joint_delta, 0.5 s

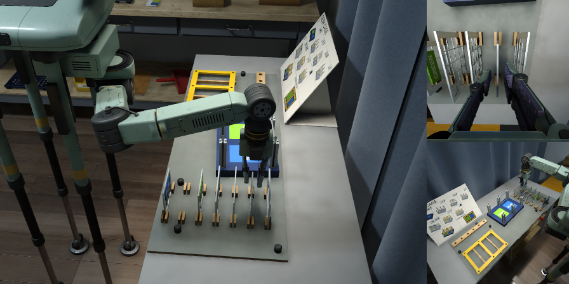R joints 80 104 -79 89 -76 101 -79, 673 -298 953, 0 1 -100, 100 0 0, 23. Torso joints 609. Base. Camera 636 -1171 1767, -6 78 -62, 100 8 0

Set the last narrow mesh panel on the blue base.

R508479480519479477501500 B500500500
